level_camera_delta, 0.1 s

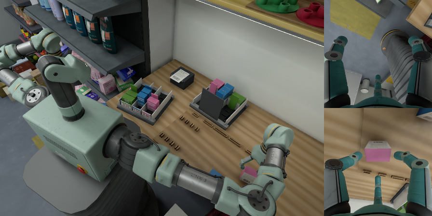R 406 827 388, 0 100 0, -51 0 86, 82, tips 0 -49 146, 43 25 147, -42 24 146. L -504 724 831, 0 100 0, 97 0 22, 142, tips 0 82 147, 71 -41 147, -71 -41 147. Base. Camera 929, 0 75 66, 100 -1 0

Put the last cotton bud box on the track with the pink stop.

R500517501500500500500t500500500i500500500m500500500 L500500500t500500500 B500500500
